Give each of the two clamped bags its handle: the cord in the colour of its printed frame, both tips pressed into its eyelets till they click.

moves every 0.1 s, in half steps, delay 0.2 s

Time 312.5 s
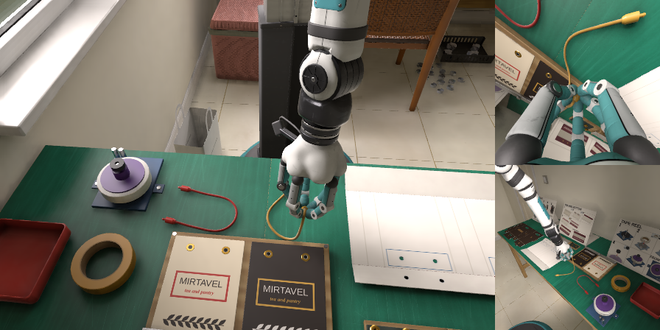C550 R525638336495595471595496470007t500489646i511496643m506509646r494511645l488495644e534484393

R464504471479456493500
R469508477488460493500
R473508482495464494500t499526481l530514474
R479510484498466496500
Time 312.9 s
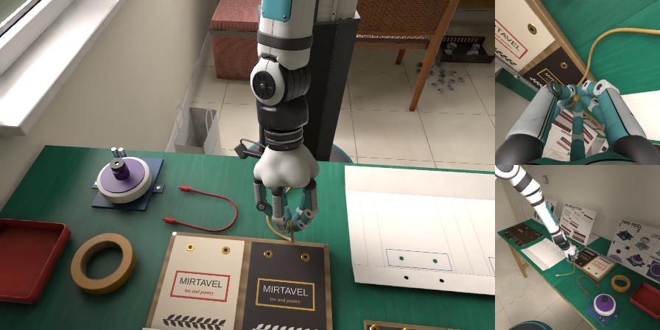C550 R517638329512590457599488503007t500489646i511496643m506509646r493511645l488495644e522489393

R480514485499470498500
R480518485500476500500t499526481i474508480m479471469
R487516491501484502500
R495506498
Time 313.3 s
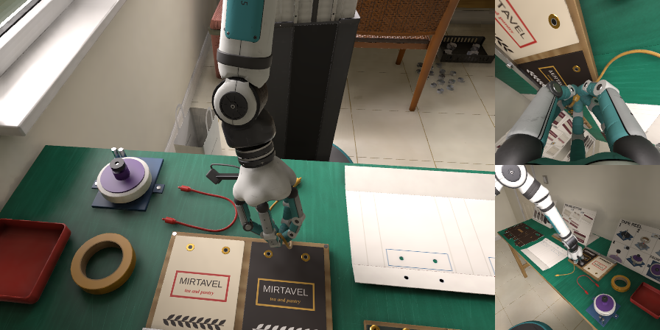C550 R513642325524589461595486527007t500489646i511497643m506509646r493511645l488495644e516496392

hold
hold
Rt499526481i475507481r517470471l530515473
hold
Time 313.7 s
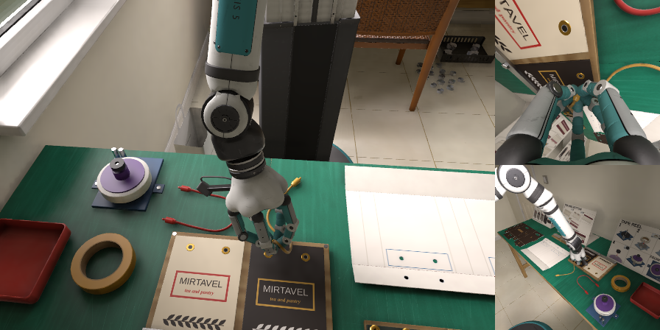C550 R512643324526589462594486531007t500489646i511497643m506509646r493511645l488495644e515498392

hold
Ri471509475r519472472l531511473
hold
hold
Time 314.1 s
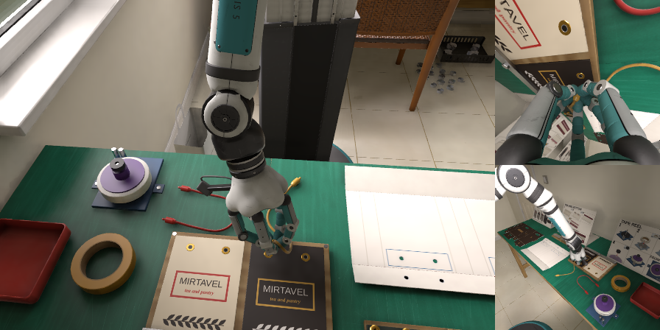C550 R512643324525589462594486531007t500489646i511496643m506509646r493511645l488495644e515498392

hold
hold
hold
hold
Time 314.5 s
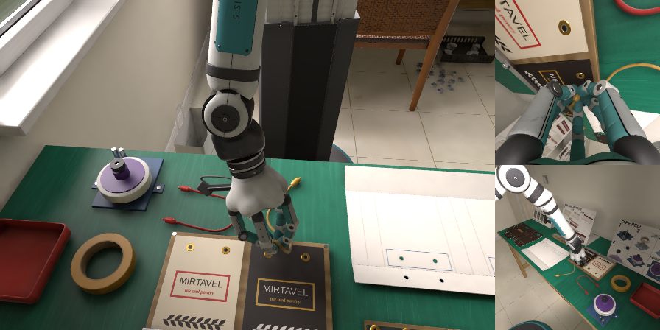C550 R512643324525589462594486531007t500489646i511497643m506509646r494511645l488495644e515498392

R496502502496500495500
R492506502489500492500
R490506503486500489500
R490506503484500490500
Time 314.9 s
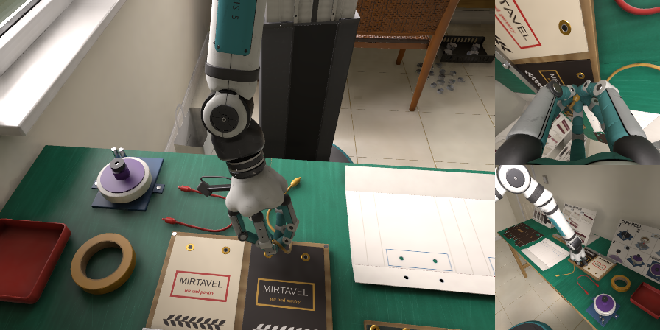C550 R511644324527588460594485531007t500489646i511497643m506509646r494511645l488495644e513499392

R493508503487500491500
R495510503490500494500
R496508502494500496500
R501508502
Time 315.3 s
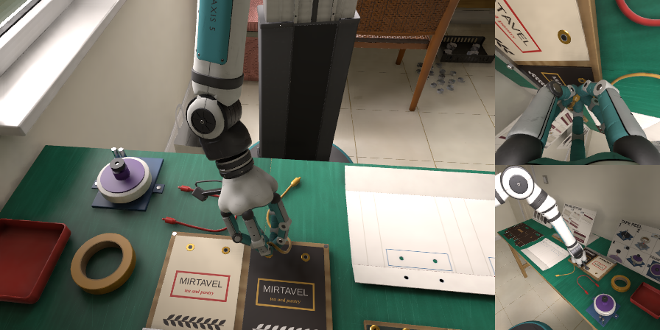C550 R509646324534581452592481533007t500489646i511497643m506509646r494511645l488495644e509504393

R501508502
R501508502
R501510502
R501512502
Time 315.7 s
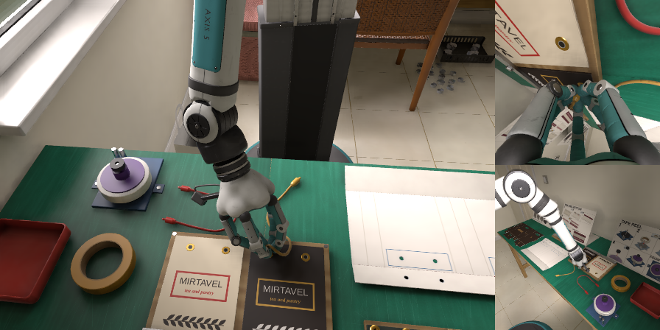C550 R509648324535580450592481534007t500489646i511497643m506509646r494511645l488495644e508506393

hold
hold
Rt500525481i472508476m480471469l531513473
hold
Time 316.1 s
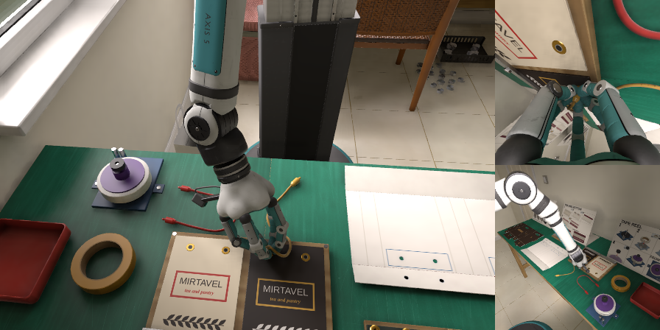C550 R509649324535580450592481534007t500489645i510497643m505509646r493511645l488494644e508507393

hold
hold
R501502502t500519487i478506484m485476479r516477480l525510481
Rt500507496i492502495m494491494r506491494l509504494
Rt500499500i500501500m499500500r500500501l500500501
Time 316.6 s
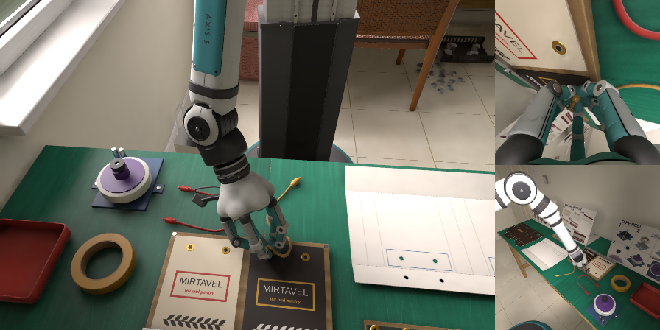C550 R509649324535580450592481534007t500489645i510497643m506509646r493511645l488494644e508507393

Ri501500500m500501500r499500500l499500500
Rr500500499
Rt500500499i501499500m501500500l500500499
Rt500498499i503499500m502501499r500501498l499500498
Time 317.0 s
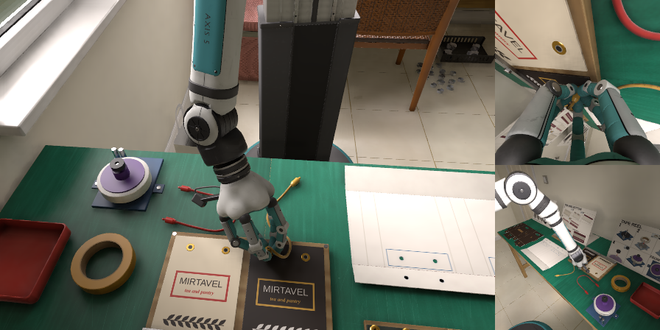C550 R509649324534580450592481534012t500487646i511497643m506511646r491513646l485493646e508507393

Ri504498501l499500499
Rt500498500
Ri505498502
R503500501503500501500
R503498501513500509500i506497502l501500500
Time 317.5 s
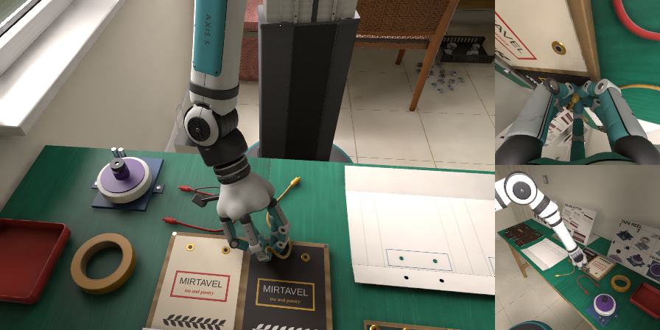C550 R509649324534580451592481534015t500485645i511497642m508512645r491514645l484493645e508507393

R504494500524500517500i506497503r500499500
R504492498527500518500
R503492496524500517500i500500501
R504492498523500516500t500498501i500500501m502502501r500500501l499501501
